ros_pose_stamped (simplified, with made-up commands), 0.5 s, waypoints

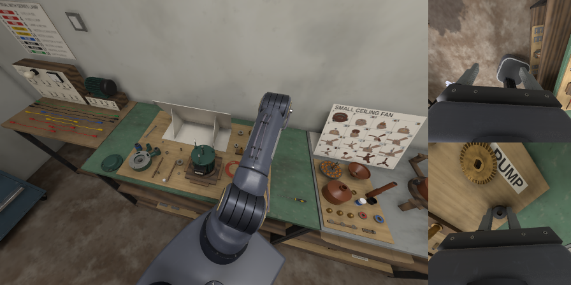R 220 -740 26, 0 1 -100, -18 -98 -1, 31. L 436 399 325, 0 -1 -100, 26 -96 1, 92. Base. Head -46 52. Camera 24 -57 792, 43 -45 -79, -72 -69 0
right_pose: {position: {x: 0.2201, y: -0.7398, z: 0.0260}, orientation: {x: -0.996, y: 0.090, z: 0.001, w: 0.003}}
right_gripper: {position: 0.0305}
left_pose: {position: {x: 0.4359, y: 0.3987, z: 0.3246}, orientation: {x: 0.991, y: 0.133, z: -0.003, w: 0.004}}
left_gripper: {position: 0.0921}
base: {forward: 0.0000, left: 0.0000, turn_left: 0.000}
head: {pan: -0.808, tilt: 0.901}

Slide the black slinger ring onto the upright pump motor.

right_pose: {position: {x: 0.2729, y: -0.6044, z: 0.1516}, orientation: {x: -0.995, y: 0.101, z: 0.002, w: 0.000}}
right_gripper: {position: 0.0004}
left_pose: {position: {x: 0.4359, y: 0.3991, z: 0.3245}, orientation: {x: 0.991, y: 0.133, z: -0.003, w: 0.004}}
base: {forward: 0.0000, left: 0.0000, turn_left: 0.001}
